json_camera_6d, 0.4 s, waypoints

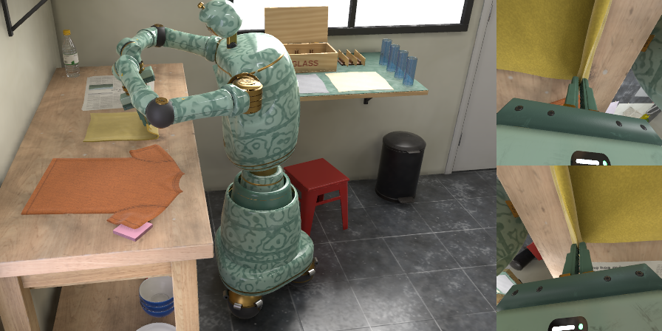R -397 -261 2065, 25 82 51, -95 30 -2, 4. L -366 -159 1885, 25 82 51, 95 -30 2, 6. Base. Camera 1737, 1 -87 -49
{"right": {"position": [-0.397, -0.261, 2.065], "rotation": [0.170, 0.485, -0.858, -0.954, 0.298, -0.020], "gripper": 0.004}, "left": {"position": [-0.366, -0.159, 1.885], "rotation": [-0.169, -0.485, 0.858, 0.954, -0.299, 0.020], "gripper": 0.006}, "base": [0.000, 0.000, 0.000]}

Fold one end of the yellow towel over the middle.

{"right": {"position": [-0.416, -0.249, 2.068], "rotation": [0.170, 0.484, -0.858, -0.927, 0.375, 0.028], "gripper": 0.001}, "left": {"position": [-0.386, -0.147, 1.887], "rotation": [-0.168, -0.485, 0.858, 0.928, -0.373, -0.029], "gripper": 0.001}, "base": [0.000, 0.000, 0.000]}
